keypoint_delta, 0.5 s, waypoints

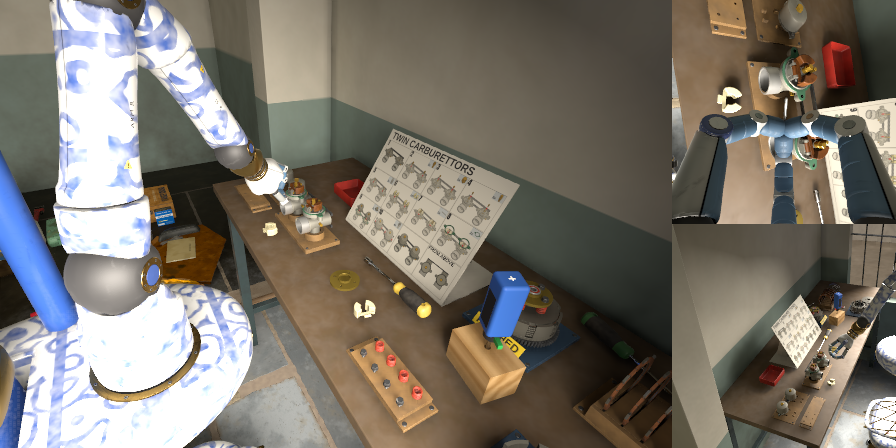R -140 417 848, 21 68 70, 98 -20 -10, 0, tips 0 -7 133, 5 5 133, -7 4 134. Base. Camera 1410, 1 52 85, 100 -2 0

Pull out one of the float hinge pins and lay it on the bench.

R531521474471564397471568400t500505497i495495495m506496495 B500500500
